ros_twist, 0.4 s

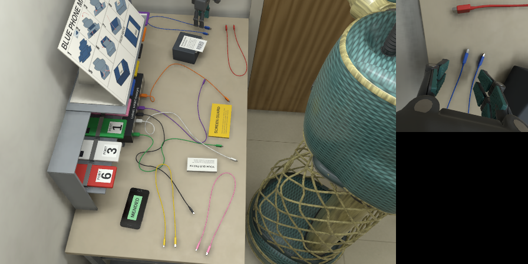R 892 -337 56, 3 1 -100, -26 97 1, 66. Base. Camera 59 898 1396, 30 -43 -85, -82 -57 0

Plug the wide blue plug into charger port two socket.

twist: {linear: {x: -0.003, y: 0.005, z: -0.009}, angular: {x: -0.13, y: -0.03, z: 0.00}}
gripper: {position: 0.027}
cmd_vel: {linear: {x: 0.000, y: 0.000}, angular: {z: 0.000}}
